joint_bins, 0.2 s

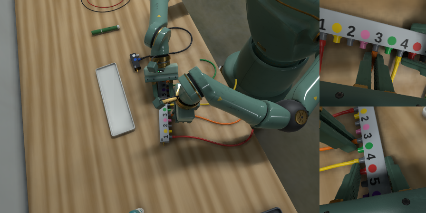R joints 119 16 -88 74 -99 55 -19, 728 65 17, 34 65 -68, 88 -47 0, 40. L joints 108 21 -57 74 113 -127 -117, 722 133 15, 24 -13 -96, -47 -88 0, 6. Torso joints 66. Camera 827 349 676, -10 -38 -92, -86 50 -11

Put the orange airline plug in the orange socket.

131 129 124 130 126 124 137 69 127 131 127 133 130 128 130 1 128
